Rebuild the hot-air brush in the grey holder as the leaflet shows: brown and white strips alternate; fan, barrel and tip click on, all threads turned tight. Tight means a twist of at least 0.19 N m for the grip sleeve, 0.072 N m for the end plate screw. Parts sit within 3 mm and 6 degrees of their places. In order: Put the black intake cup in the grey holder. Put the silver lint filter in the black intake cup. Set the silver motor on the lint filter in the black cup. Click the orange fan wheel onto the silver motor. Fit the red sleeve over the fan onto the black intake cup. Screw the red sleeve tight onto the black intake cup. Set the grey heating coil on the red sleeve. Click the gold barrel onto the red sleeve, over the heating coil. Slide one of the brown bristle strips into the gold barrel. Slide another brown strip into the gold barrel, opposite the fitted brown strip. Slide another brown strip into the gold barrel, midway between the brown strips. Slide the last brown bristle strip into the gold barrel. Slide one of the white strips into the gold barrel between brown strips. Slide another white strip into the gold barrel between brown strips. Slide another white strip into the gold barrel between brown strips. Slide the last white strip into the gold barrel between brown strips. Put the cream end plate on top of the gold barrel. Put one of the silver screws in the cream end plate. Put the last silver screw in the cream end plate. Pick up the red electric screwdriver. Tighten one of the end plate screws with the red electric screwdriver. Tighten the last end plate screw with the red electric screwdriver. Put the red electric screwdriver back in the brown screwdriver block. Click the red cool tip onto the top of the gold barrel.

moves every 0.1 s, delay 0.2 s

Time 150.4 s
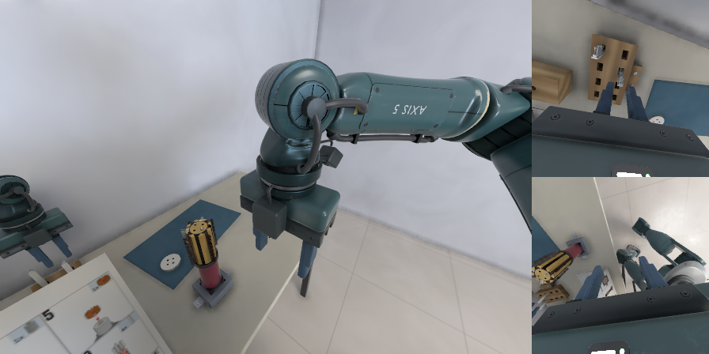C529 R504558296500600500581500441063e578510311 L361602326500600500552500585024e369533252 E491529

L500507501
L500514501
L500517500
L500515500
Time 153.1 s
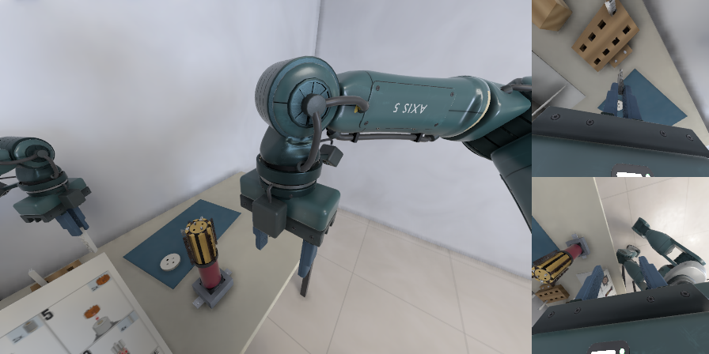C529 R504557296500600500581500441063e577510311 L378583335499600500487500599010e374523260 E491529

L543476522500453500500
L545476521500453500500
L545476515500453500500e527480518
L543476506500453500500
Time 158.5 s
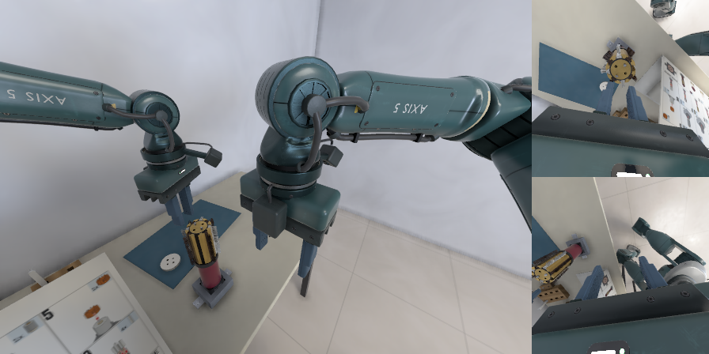C529 R504557296500600500581500441063e577510311 L453563326500600500478500403024e401493271 E491529

L448509498500544500500e467523481
L448510499500544500500e470524480
L448509499501544500500e471529480
L447509499501543501500e473531481
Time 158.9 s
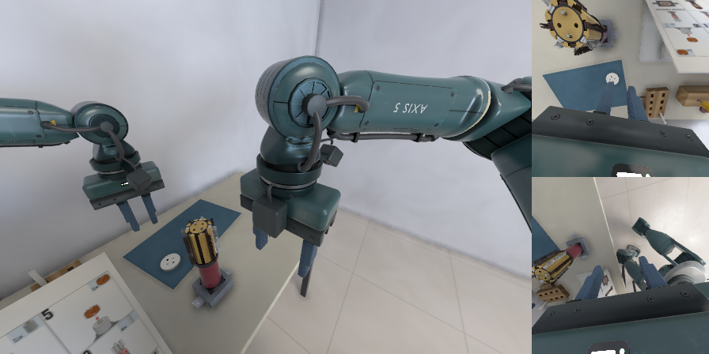C529 R504557296500600500581500441063e578510311 L428568324500600500420500440024e386503263 E491529

L447510498500543501500e478527481
L448510498500543501500e484521483
L448510499500544500500e487518483
L447509499500544500500e489516485
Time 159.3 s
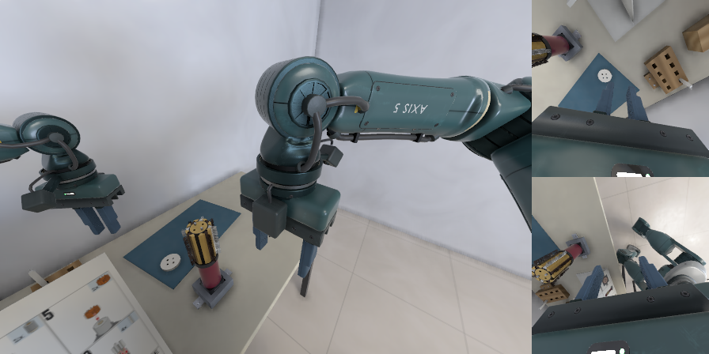C529 R504557296500600500581500441063e578510311 L409572323500600500400500491024e375515255 E491529

L447510498500544501500e491514487
L447510499500544501500e493512489
L448510499500543501500e495510492
L448510499500543500500e497508495
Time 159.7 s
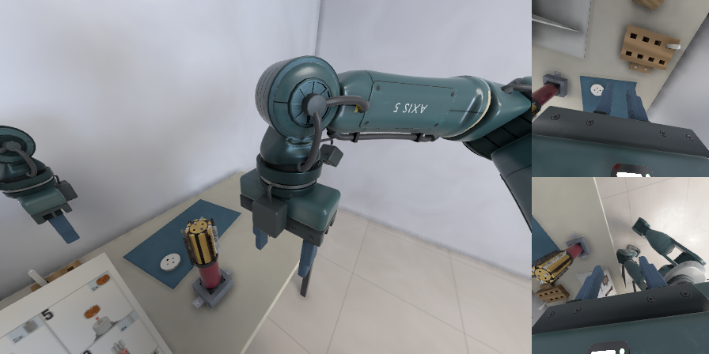C529 R504557296500600500581500441063e578510311 L383577322500600500418500558024e370522248 E491529

L448510499500544500500
L451513499500544500500
L456518499500544501500
L466529499501544501500
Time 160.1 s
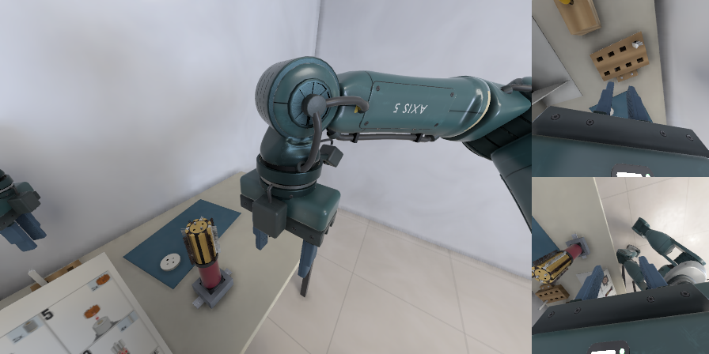C529 R504557296500600500581500441063e577510311 L361581321501600500468500595024e368526246 E491529

L477537499501542500500
L488539499500535500500
L496534500500527500500
L500520501500515500500
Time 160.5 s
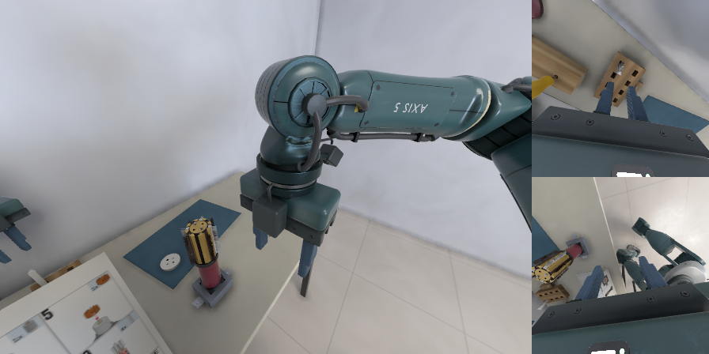C529 R504557296500600500581500441063e577510311 L346592320500600500529500596024e368531248 E491529

hold
hold
hold
hold
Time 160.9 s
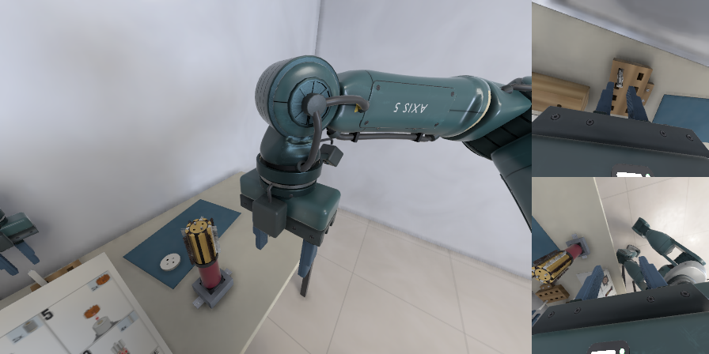C529 R504557296500600500581500441063e578510311 L345601320501600500552500585024e368534250 E491529

L500507500
L500514499
L500518499
L501517500e501502502
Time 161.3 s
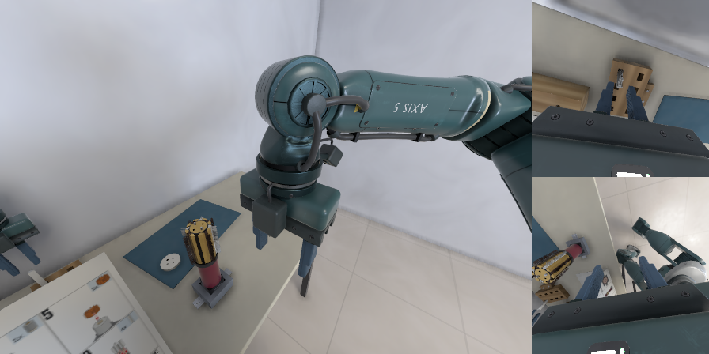C529 R504557296500600500581500441063e577510311 L345602320500600500552500586024e368534250 E491529

L501510500
L500503500
hold
L500500500500501500476
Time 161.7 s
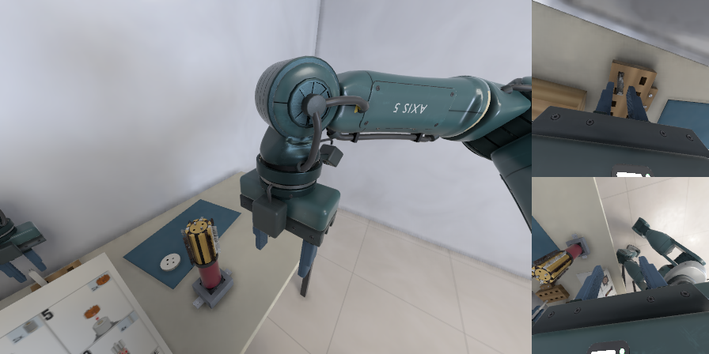C529 R504557296500600500581500441063e577510311 L345609320500600500552500586024e368536251 E491529

hold
hold
L500501500
hold
hold
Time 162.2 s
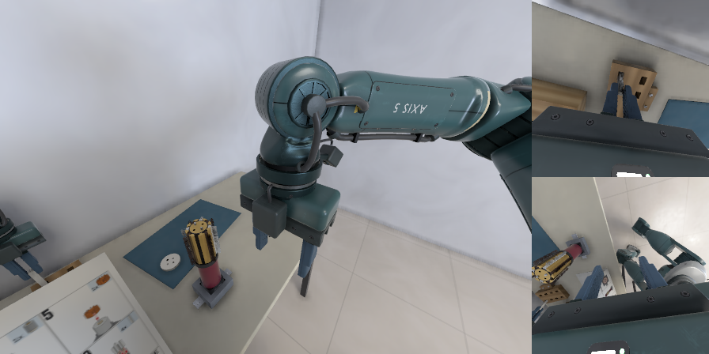C529 R504557296500600500581500441063e577510311 L345609320500600500553500585010e368536251 E491529

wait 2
L500492500
L500483500
L500475500
L501472500500498500500
L512467501500492501500
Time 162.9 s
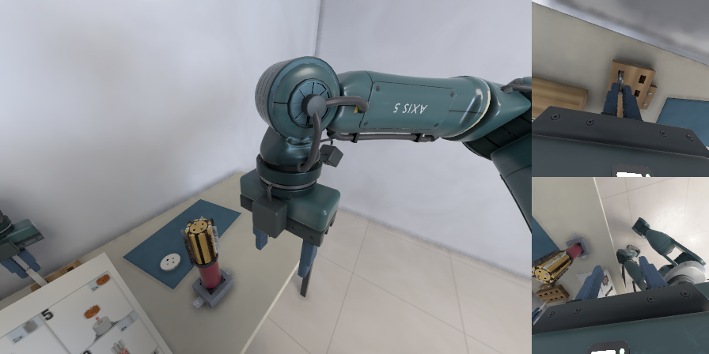C529 R504557296500600500581500441063e578510311 L345605320500600500553500585010e368535250 E491529

L525464501500484501500
L537467501500478500500
L546473501500475499500e501486495
L549476501500473500500e502486498
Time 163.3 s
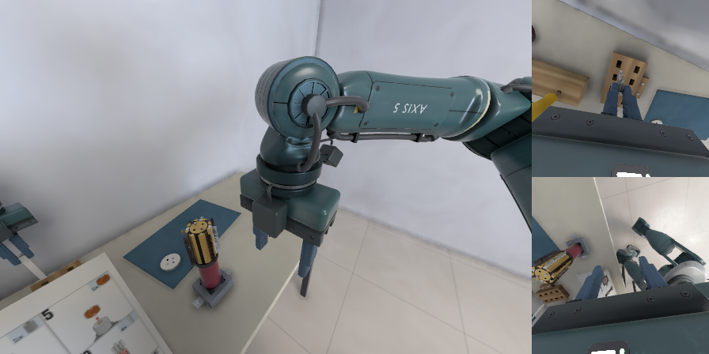C529 R504557296500600500581500441063e577510311 L350592320499600500542500591010e367531247 E491529

L550476500500472500500
L550477500500472499500
L550477501500473499500
L550476501500473499500
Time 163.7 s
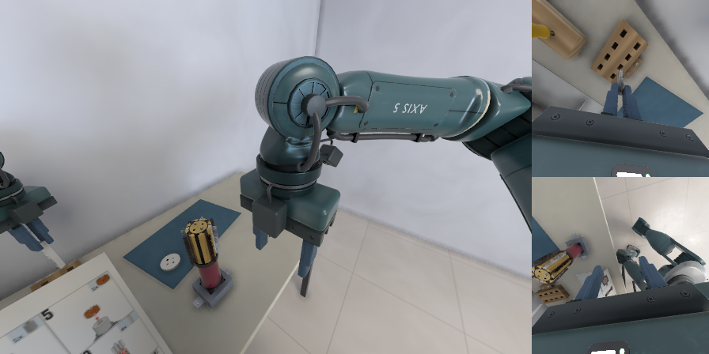C529 R504557296500600500581500441063e577510311 L370581321499600500505500600010e368526245 E491529

L550476501500473499500
L549477501500472499500e512479515
L549477501499472500500
L550476501500472500500
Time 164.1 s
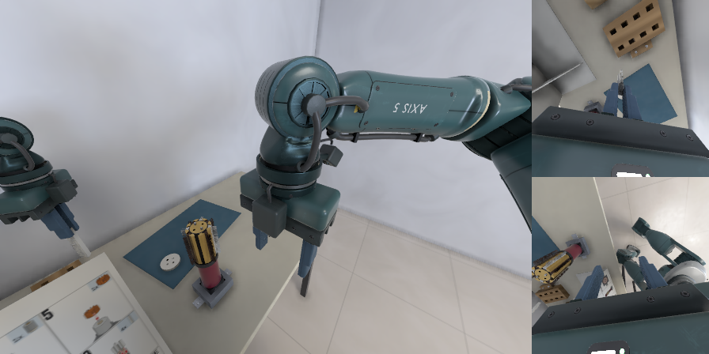C529 R504557296500600500581500441063e577510311 L391571322500600501467499594010e370520249 E491529

L550477501500473500500
L549477501500473499500
L549477501500472499500e523475517
L549476501500472500500e527472516
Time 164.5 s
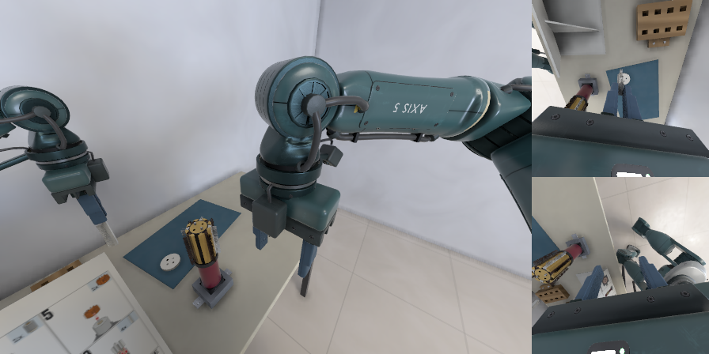C529 R504557296500600500581500441063e577510311 L412561322499600500433499574010e377511257 E491529

L549476501500472500500
L549477502500473500500
L549477502500473499500
L550478501500472500500
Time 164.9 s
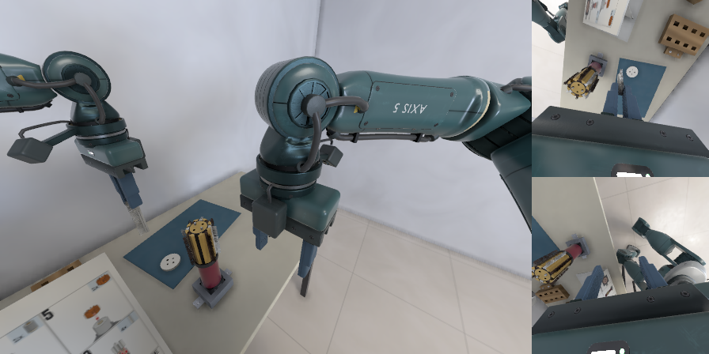C529 R504557296500600500581500441063e577510311 L433551323499600500409499542010e388500264 E491529

L548482501500472500500e537477510
L535500501500474500500
L521516501501479499500
L508517500500488499500
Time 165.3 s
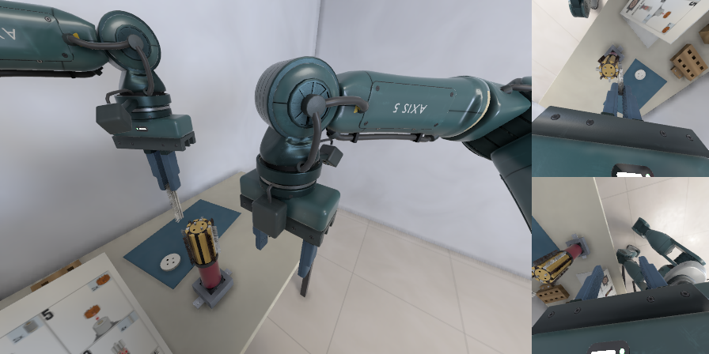C529 R504557296500600500581500441063e577510311 L452543324499600500400499508010e403491270 E491529

hold
hold
hold
L501502490
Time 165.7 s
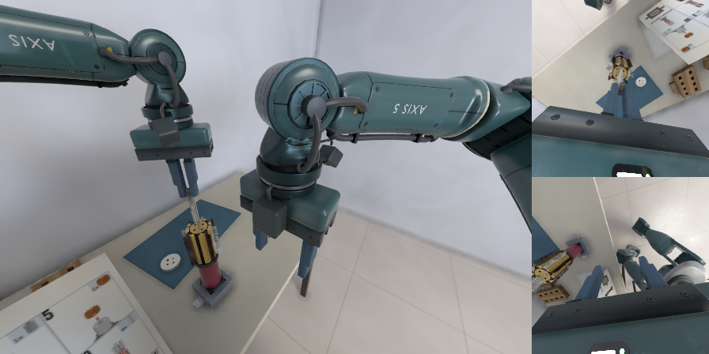C529 R504558296500600500581500441063e578510311 L460547324500600500401500483010e407490272 E491529

L502504482500501500500
L502505485
L501506494
L500507500
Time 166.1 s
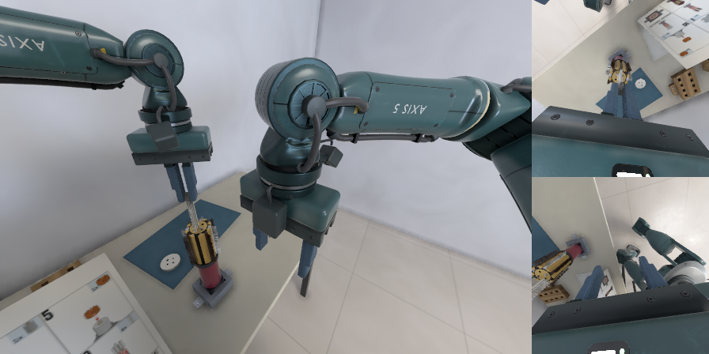C529 R504557296500600500581500441063e577510311 L460548321500600500401500484010e405489270 E491529

L500507501
L500504500
hold
hold
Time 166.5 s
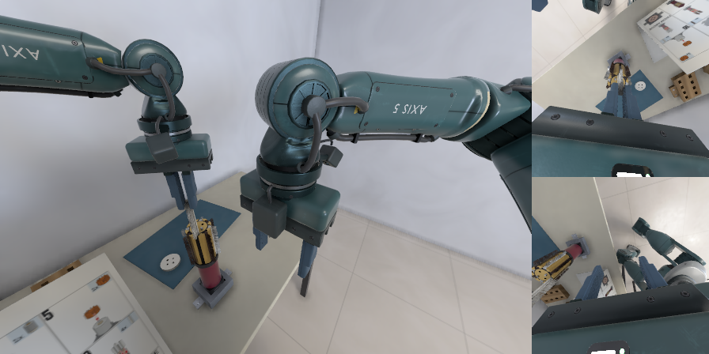C529 R504557296500600500581500441063e577510311 L460550319500600500401500484010e404490270 E491529

hold
L500512500
L500524500
L500531500
L500530500
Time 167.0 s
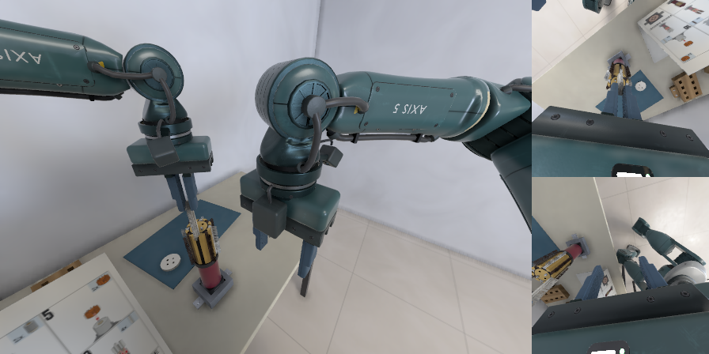C529 R504557296500600500581500441063e577510311 L461552319500600500401500484010e404491271 E491529

L500529499e500506505
L500525500501500500510
L500515500500500500508
L500506500
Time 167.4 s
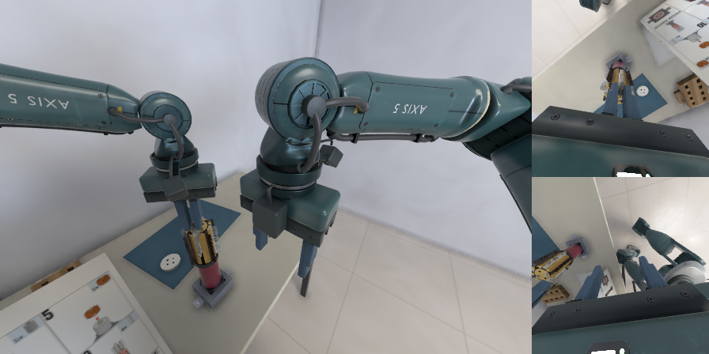C529 R504557296500600500581500441063e578510311 L461565319500600500401500484010e403494274 E491529

hold
hold
hold
L500494500
L498488501501499500540
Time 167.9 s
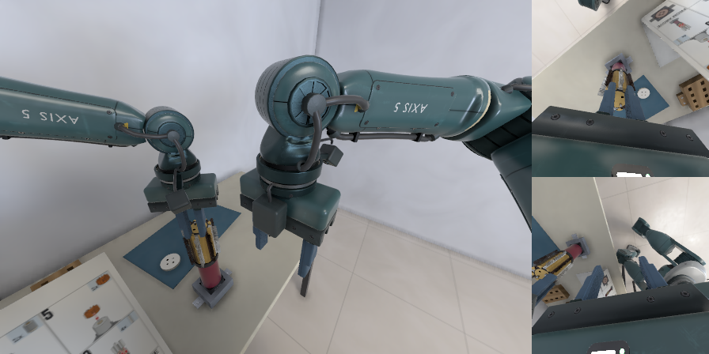C529 R504557296500600500581500441063e577509311 L460569320500600500401500484018e404495275 E491529

L488484507501493500540
L475484515500485500540
L463492523499479500540
L456502527500476500540
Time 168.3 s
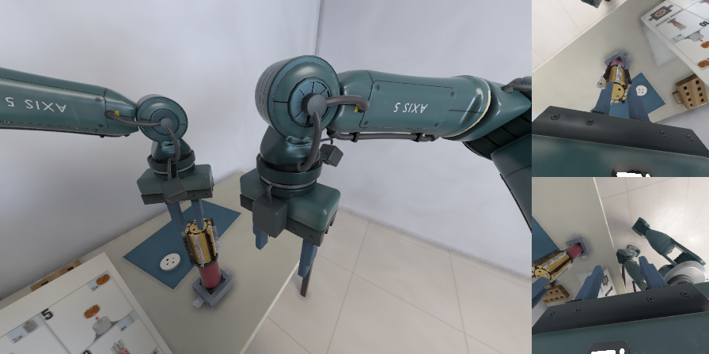C529 R504557296500600500581500441063e577510311 L457564321500600501403500477031e403494273 E491529

L453507528500475500500
L453508529500475500500e484518502
L454511528500475501500e482526506
L455517527500473501500
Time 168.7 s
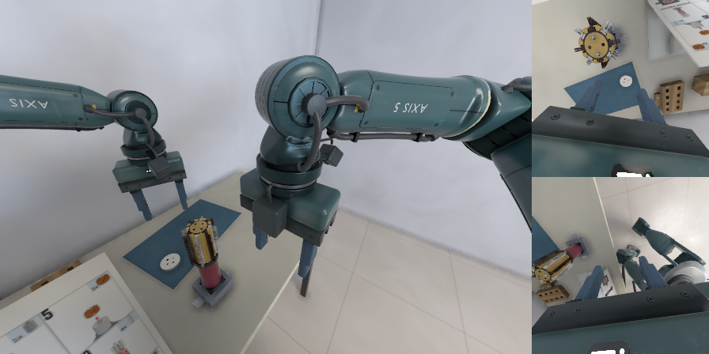C529 R504557296500600500581500441063e577510311 L441564331501600500414500449063e397497271 E491529

L466530521500472500500e490524508
L478543514501471500500e491526509
L489552507501473501500e493526509
L497554502501475501500e494527509
